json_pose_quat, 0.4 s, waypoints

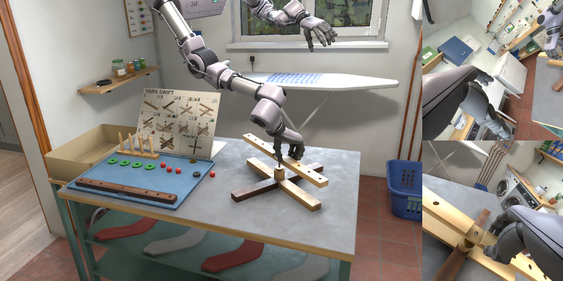R 538 -117 129, -4 3 -100, 31 95 1, 29, tips 15 25 124, 22 69 126, 5 69 125, -13 69 122, -32 64 110. L 419 318 436, 42 2 -91, -80 47 -36, 96, tips 15 12 123, 26 -105 124, 5 -106 125, -16 -106 122, -40 -102 103. Base. Camera 1114 -1049 691, -65 64 -41, 72 69 -7
{"right": {"position": [0.538, -0.117, 0.129], "rotation": [0.021, -0.156, -0.988, -0.010], "gripper": 0.029, "thumb": [0.015, 0.025, 0.124], "index": [0.022, 0.069, 0.126], "middle": [0.005, 0.069, 0.125], "ring": [-0.013, 0.069, 0.122], "little": [-0.032, 0.064, 0.110]}, "left": {"position": [0.419, 0.318, 0.436], "rotation": [0.191, -0.503, 0.837, -0.102], "gripper": 0.096, "thumb": [0.015, 0.012, 0.123], "index": [0.026, -0.105, 0.124], "middle": [0.005, -0.106, 0.125], "ring": [-0.016, -0.106, 0.122], "little": [-0.040, -0.102, 0.103]}, "base": [0.000, 0.000, 0.000]}

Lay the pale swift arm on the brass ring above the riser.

{"right": {"position": [0.539, -0.117, 0.122], "rotation": [0.019, -0.156, -0.988, -0.009], "gripper": 0.014, "thumb": [0.022, 0.074, 0.097], "index": [0.019, 0.038, 0.113], "middle": [0.005, 0.055, 0.120], "ring": [-0.012, 0.060, 0.119], "little": [-0.032, 0.065, 0.110]}, "left": {"position": [0.418, 0.318, 0.436]}}
